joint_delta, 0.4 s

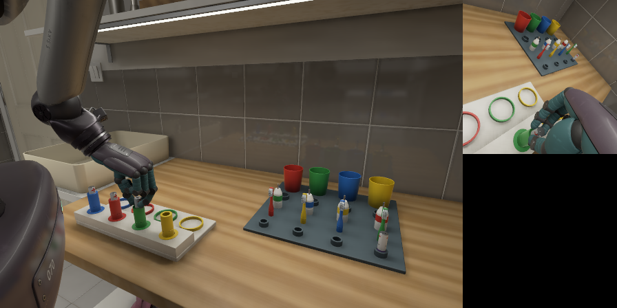R joints -39 49 41 120 100 -68 -15, 270 307 96, 2 5 -100, 89 -46 0, 6, tips 15 33 124, 22 55 124, 3 54 125, -10 40 66, -21 39 60. Torso joints 764. Base. Camera 196 -241 351, 46 84 -29, 87 -49 -3

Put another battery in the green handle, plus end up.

R506486508505511500492509t500495500i500505500m500505498r500500500l500500500 B500500500
